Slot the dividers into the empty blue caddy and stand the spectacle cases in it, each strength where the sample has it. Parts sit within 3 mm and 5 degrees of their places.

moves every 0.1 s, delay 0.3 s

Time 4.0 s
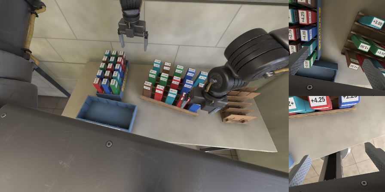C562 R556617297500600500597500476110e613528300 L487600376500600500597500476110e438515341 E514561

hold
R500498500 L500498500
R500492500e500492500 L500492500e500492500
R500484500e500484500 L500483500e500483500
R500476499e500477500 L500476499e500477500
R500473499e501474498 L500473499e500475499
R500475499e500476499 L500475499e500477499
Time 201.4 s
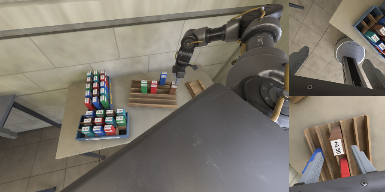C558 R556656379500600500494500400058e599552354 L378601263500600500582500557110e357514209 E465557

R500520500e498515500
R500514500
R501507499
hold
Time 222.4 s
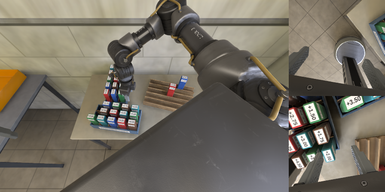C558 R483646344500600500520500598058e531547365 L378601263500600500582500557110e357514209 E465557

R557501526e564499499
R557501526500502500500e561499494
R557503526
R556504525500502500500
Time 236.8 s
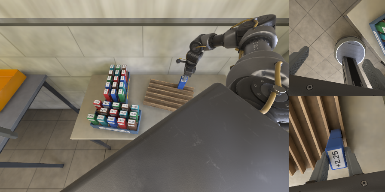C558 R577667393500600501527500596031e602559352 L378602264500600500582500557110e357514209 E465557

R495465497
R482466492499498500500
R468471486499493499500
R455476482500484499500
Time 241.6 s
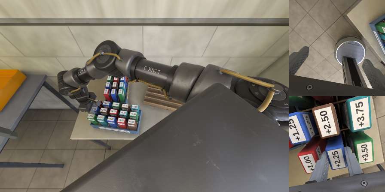C558 R420668327500600500485500401031e474567326 L378601264500600500582500557110e357514209 E465557

hold
hold
hold
R500489500
R501478500e504487509
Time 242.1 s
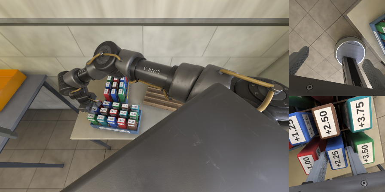C558 R420668327500600500485500401039e474567326 L378602264500600500582500557110e357514209 E465557

R505469502
R512466504500500500540
R526466510500500500540
R540470515500500499540
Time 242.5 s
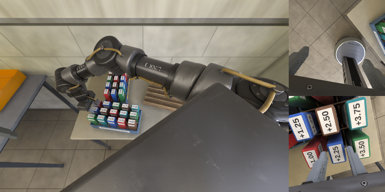C558 R421660328500600500486500401039e476562330 L378602264500600500582500557110e357514209 E465557

R550474519500500500540
R554478520499500500540
R556483520499500500529
R556486519
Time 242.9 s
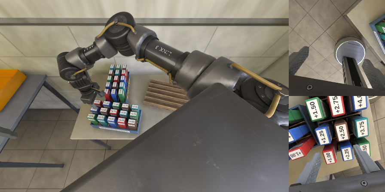C558 R436647333500600501486501401080e490551345 L378602264500600500582500557110e357514209 E465557

R552490518
R546493516
R535497512
R524498508e519494506
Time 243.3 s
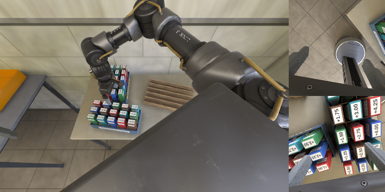C558 R458640341499600500486500401109e511545359 L378601264500600500582500557110e357514209 E465557

R512499505
hold
hold
hold
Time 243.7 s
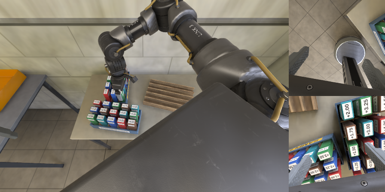C558 R469639345499600500486500401109e521543362 L378601264500600500582500557110e356514209 E465557

hold
hold
hold
hold
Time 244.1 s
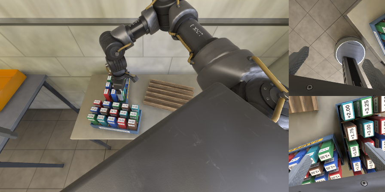C558 R470639345500600500486500401109e522543362 L378602264500600500582500557110e357514209 E465557

hold
hold
hold
hold
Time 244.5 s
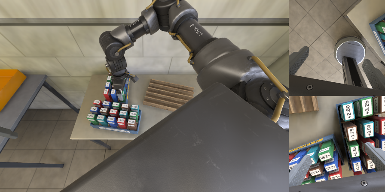C558 R470639345500600500486500401109e521543362 L378601264500600500582500557110e357514209 E465557

hold
hold
hold
hold
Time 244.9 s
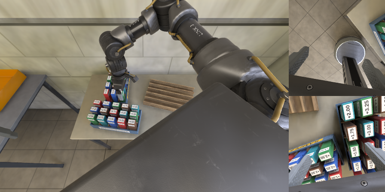C558 R470639345500600500486500401109e521543362 L378601264500600500582500557110e357514209 E465557

done
